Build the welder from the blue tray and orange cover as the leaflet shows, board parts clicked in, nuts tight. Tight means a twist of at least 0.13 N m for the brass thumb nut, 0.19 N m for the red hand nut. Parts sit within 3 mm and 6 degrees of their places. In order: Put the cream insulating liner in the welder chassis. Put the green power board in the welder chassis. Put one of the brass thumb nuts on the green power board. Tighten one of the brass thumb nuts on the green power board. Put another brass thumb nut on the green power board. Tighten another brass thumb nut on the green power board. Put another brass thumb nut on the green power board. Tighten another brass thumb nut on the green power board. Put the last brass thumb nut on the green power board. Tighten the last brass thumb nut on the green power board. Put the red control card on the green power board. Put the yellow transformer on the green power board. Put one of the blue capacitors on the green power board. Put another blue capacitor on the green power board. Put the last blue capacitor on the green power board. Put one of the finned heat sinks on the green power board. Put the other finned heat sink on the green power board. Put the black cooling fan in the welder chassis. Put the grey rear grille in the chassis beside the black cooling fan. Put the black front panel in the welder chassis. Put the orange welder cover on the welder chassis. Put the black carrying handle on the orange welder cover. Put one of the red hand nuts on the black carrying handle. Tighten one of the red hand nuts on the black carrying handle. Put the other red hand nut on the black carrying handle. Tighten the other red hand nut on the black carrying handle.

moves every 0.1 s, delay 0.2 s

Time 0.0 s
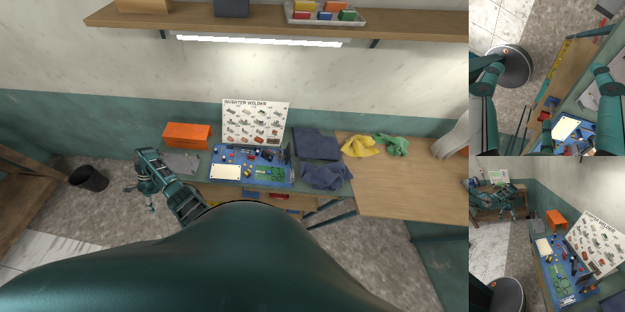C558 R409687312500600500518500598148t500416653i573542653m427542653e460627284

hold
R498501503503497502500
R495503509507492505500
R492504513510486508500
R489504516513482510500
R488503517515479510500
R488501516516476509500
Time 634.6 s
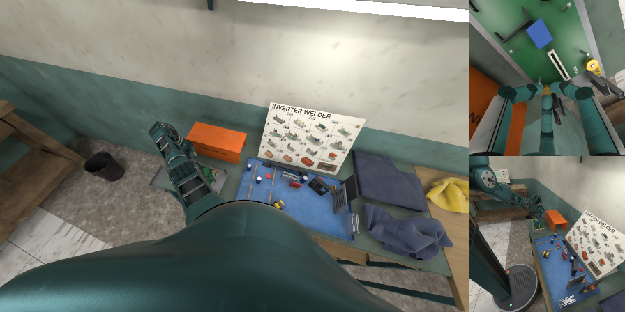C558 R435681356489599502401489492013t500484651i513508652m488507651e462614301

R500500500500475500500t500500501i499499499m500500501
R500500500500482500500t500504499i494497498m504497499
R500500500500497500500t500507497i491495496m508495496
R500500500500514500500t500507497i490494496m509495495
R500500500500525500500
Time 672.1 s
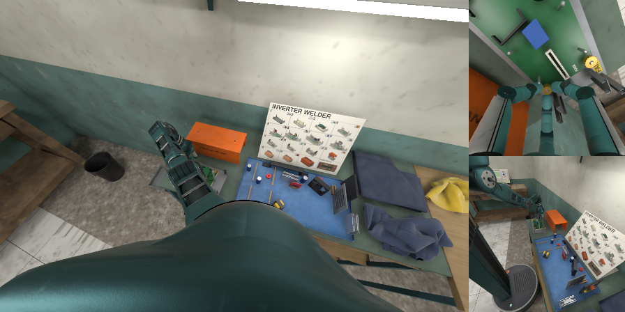C558 R435680356489599503401490498016t500483652i515509652m487507652e462615300

R500500500500514500500t500507497m510494495
R500500500500524500500t500505498i493496497m507496497
R500500500500517500500t500501499i498499499m502499499
R500500500500503500500t500499500i501501500m499501500
R500500500500486500500t500498500i502501500m498501500
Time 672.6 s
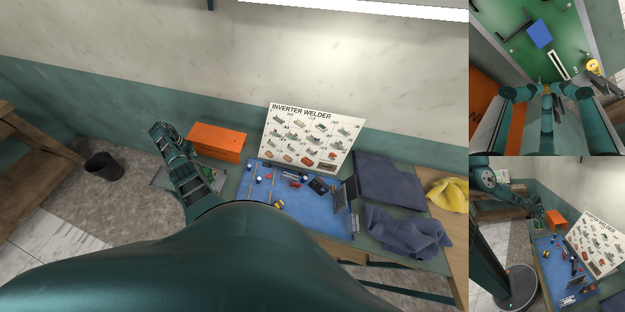C558 R435681356489599503401490497013t500484652i513508652m488507652e462614301

R500500500500476500500t500500501i499499500m501500500
R500500500500483500500t500504499i494497498m506497498
R500500500500497500500t500508497i490494496m509495496
R500500500500514500500t500509496i489493494m511493494
R500500500500525500500t500508496
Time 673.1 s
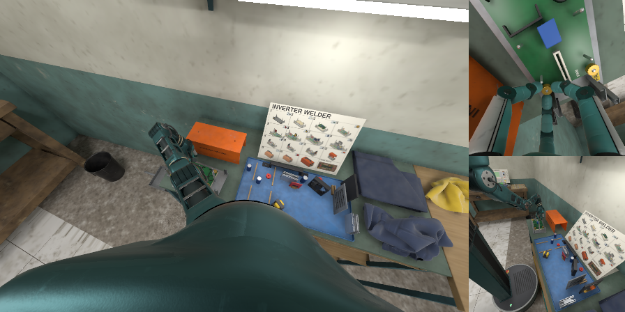C558 R435681356489599500403489478015t500483652i514508652m488507652e463617299

R501500500500518500500t500507497i491495495m509495495
R501500500500507500500
hold
hold
R500500500i490494495
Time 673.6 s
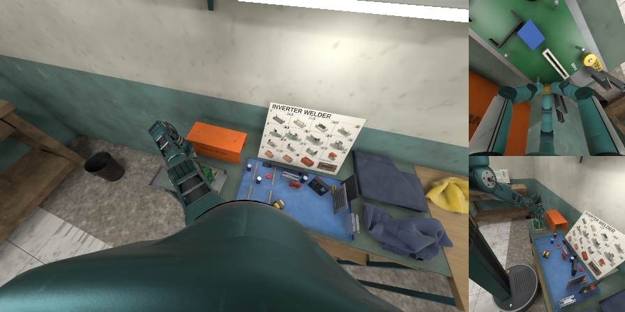C558 R435681356490599503401489503013t500484652i513508652m489506652e462613301

hold
R500500500500499500500t500503499i495497498m505497498
R500500499500498500500t500501500i500500501m501500500
R501500499500491500500t500499500i501500500m499501500
R501500499500478500500t500498500i501501500m499501500
R500500500500478499500t500502499i498499499m502499499
hold
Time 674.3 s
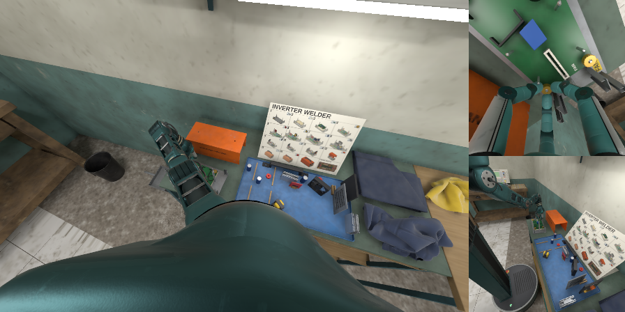C558 R435680356489599503401489497015t500483652i514508653m488507652e462614300

R500500500500506500500t500503500m503498499
R500500500500521500500t500500501m502499499
R500500499500523500500t500499500i499500500m501500500
Rt500500499i501500500m499500500
R500500500500494500500t500500499
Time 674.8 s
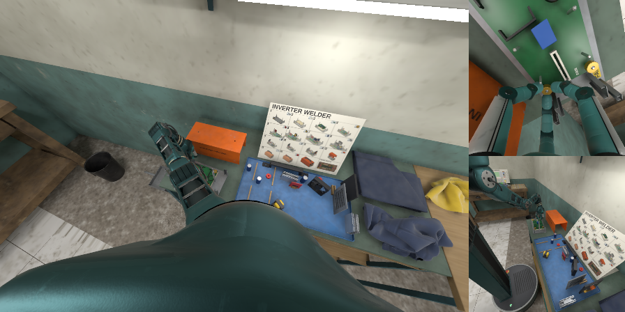C558 R435680356490599502401490492015t500484653i514508652m487507652e462615300

R500500500500478500500t500499500i502501500m498501500
R500500500500477500500t500502499i496498498m504498498
Rt500506498i491495496m508495496
R500500500500506500500t500510496i487492493m513492493
R500500500500522500500t500507497i491495496m510494495
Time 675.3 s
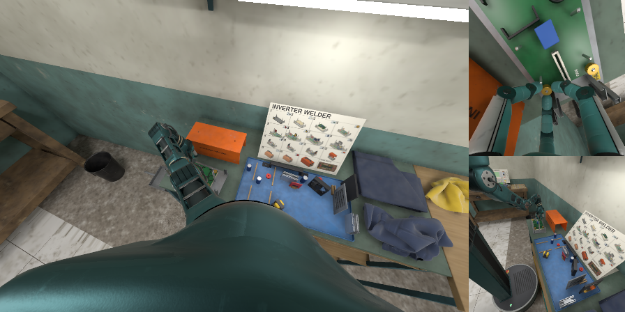C558 R435681356489599501402490482018t500482652i515509652m486508652e463617298

R500500500500523500500t500503499i496498498m504497498
Rt500499500i501500500m499501500
R501500500500494500500t500498500i501501500m498501500
R500500500500478500500t500498500i502501500m498501500
R500500500500477500500t500503499i497498499m503498499
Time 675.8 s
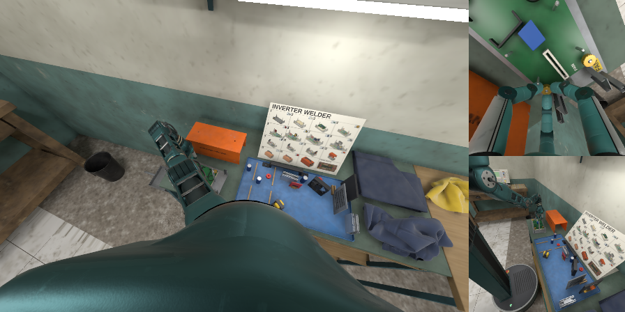C558 R435681356490599503401490502014t500484652i513508652m488507652e461613301

Rt500506498i493496497m507496497
R500500500500506500500i494496498
R500500500500522500500i494496497m507496497
R500500500500523500500t500502499i497498498m503498498
Rt500499500i501500500m499500500
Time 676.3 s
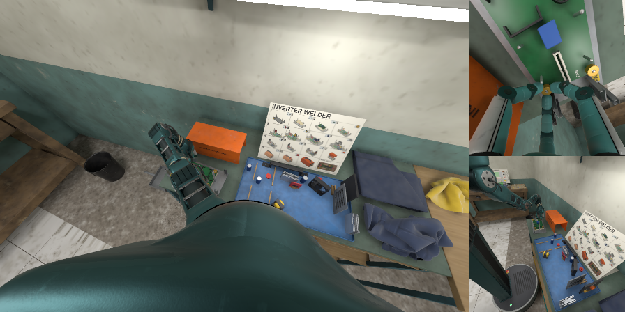C558 R435681356489599501403490479014t500484652i513508651m487507652e462617299

R500500500500494500500i501501500m499501500
R500500500500479500500t500499500i501501500m498501500
R501500500500478500500t500502499i498499499m503499499
R500500500500489500500t500505498i494496497m506496497
R500500500500506500500t500504499i494497498m506497498
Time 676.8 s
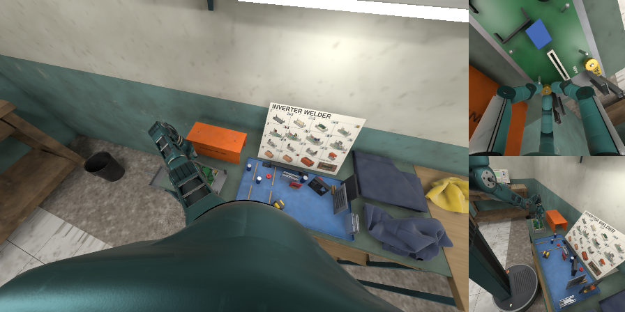C558 R435680356490599502401490493016t500482652i514508652m487508652e462616299

R500500500500521500500t500504499
R500500500500522500500t500502499i498499499m502499499
Rt500500499i501500500m499500500
R500500500500494500500t500499500i501501500m499501500
R500500500500479500500t500499500
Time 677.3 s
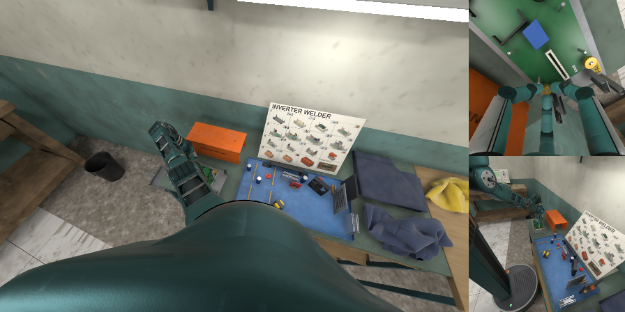C558 R435680356490599503401490500014t500484652i513508651m488507651e462614301

R500500500500478500500t500501500i498499499m502499499
Rt500505498i493496497m507496497
R500500500500506500500
R500500500500521500500t500503499i495497498m505497498
R500500500500522500500t500501499i498499499m502499499
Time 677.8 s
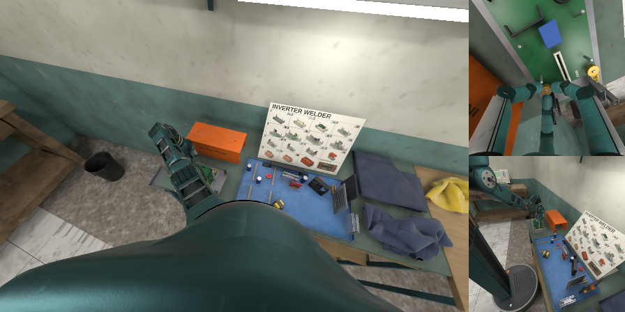C558 R435680356489599500403490478015t500483651i514508651m487507651e463617299

R501500500500511500500t500499500i501500500m499500500
R501500500500495500500i501501500m498501500
R500500500500479500500
R500500500500477500500t500501500i498499500m502499500
Rt500504499i494497498m506497498
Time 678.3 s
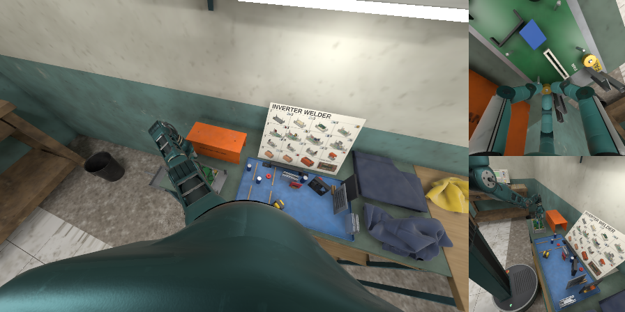C558 R435680356489599503401490498016t500482651i514508651m487507651e462614301

R500500500500506500500t500503499i495497498m505497498
R500501500500522500500i495497498m505497498
R500501500500523500500t500501499i498499499m502499499
Rt500499500i501500500m499500500
R501500500499494500500i501501500m498501500
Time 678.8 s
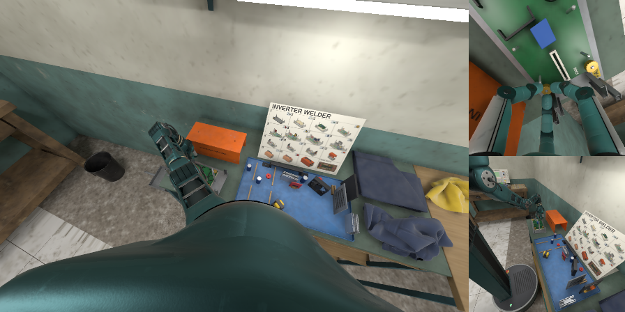C558 R435680356489599502401489487014t500483651i513508651m488507651e462615300

R500500500500478500500t500499500i501501500
R500500500500477500500t500501500i498499499m502499499
Rt500504499i494496498m506497498
R500500500500506500500t500503499
R500500500500522500500
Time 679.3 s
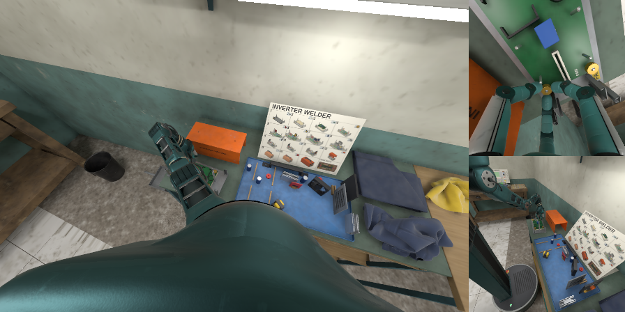C558 R435680356489599500403489479017t500482651i515508652m487508651e463617299

R501500500500523500500t500503498i494497497m506497497
R501500500500512499500t500505498i494496497m506496497
hold
Rt500506498i492495496m508495496
Rt500507497i490494495m509494495
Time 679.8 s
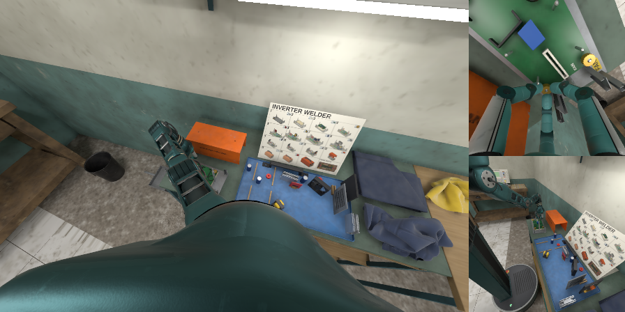C558 R435680356489599503401489502013t500483651i513507651m489506651e461613301

Rt500508496i489493494m510494494
Rt500506498i492495496m508495496
R501501500500499500500t500502499i497498499m502499499
R501501499500496500500t500499500i501500500m499501500
R501501499500485500500t500498500i501501500m498501500
R501501500500476500500
R500501500500482500500
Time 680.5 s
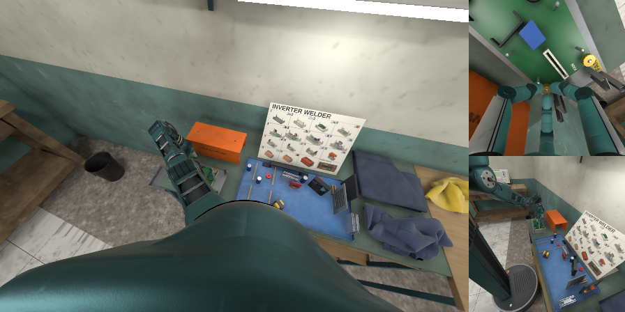C558 R435680356490599503401490501013t500484651i513507652m489506651e462613301

Rt500501500
R500500500
hold
Rm501499500
hold
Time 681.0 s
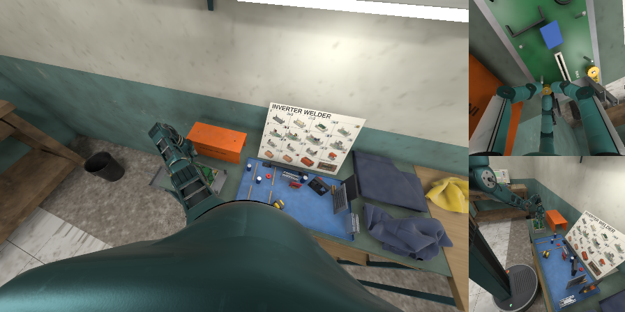C558 R435680356489599500403490477016t500483651i514508652m487508651e463617298

Ri500500499
hold
Ri499500499
Rm502499500
R500501500m502499499
R499502500i499500500
hold
R500501499
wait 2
